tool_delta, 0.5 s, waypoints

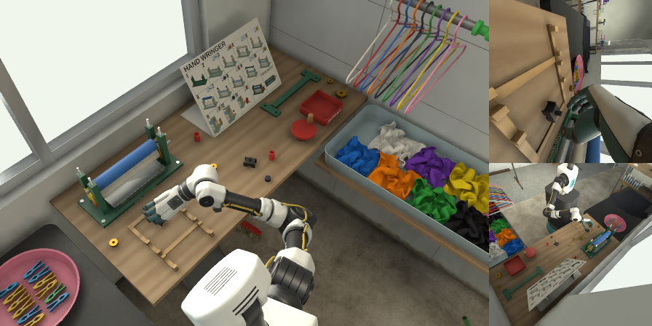R -282 1199 756, -60 71 38, -54 -1 -84, 37, tips 15 21 124, 21 73 125, 4 74 125, -13 74 122, -27 76 109. Base. Camera 1255, 0 78 62, 100 0 0

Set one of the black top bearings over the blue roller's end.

R511500511500500498501t500500500i500500500m500500500r500500500l500500500 B500500500
